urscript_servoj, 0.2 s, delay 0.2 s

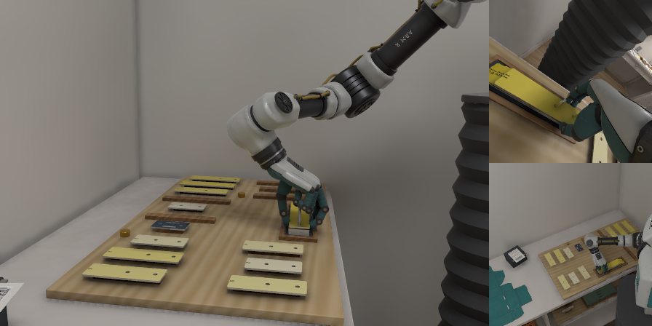R joints -6 46 96 79 -108 -116, 243 -399 45, -4 0 -100, -57 82 2, 36, tips 15 20 124, 24 71 126, 7 71 126, -10 43 56, -22 42 51. Torso joints 443. Base. Camera 983 113 341, -73 -66 -20, -68 74 2
servoj([-0.1008, 0.8046, 1.6668, 1.3725, -1.8864, -2.0177])
rq_move(158)
set_thumb([0.015, 0.020, 0.124])
set_index([0.024, 0.071, 0.126])
set_middle([0.007, 0.071, 0.126])
set_ring([-0.010, 0.043, 0.056])
set_little([-0.022, 0.042, 0.051])
set_torso([0.443])
set_base([0.000, 0.000, 0.0000])

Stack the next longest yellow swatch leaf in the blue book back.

servoj([-0.1006, 0.8018, 1.6638, 1.3673, -1.8860, -2.0207])
rq_move(162)
set_thumb([0.015, 0.018, 0.124])
set_index([0.024, 0.072, 0.126])
set_middle([0.007, 0.072, 0.126])
set_base([0.000, 0.000, 0.0001])
